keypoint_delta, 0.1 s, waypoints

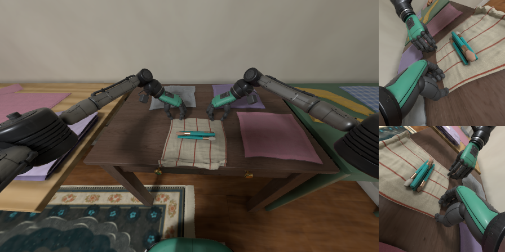R 119 403 442, -1 100 1, -99 -1 14, 28, tips 15 25 124, 21 68 125, 4 69 125, -12 69 122, -27 72 109. L -77 404 458, 2 100 1, -100 2 -2, 29, tips 15 -25 125, 21 -69 126, 4 -69 126, -12 -69 122, -28 -71 109. Base. Head 3 32. Camera 1195, -2 71 70, 100 3 0

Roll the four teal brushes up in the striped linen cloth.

R501506500503501500494500501t500500500i500500500m500499500r500500500l500500500 L498507501507499500498499499t500499500i500499500m500500500r500501500l500500500 B500500500 E499500
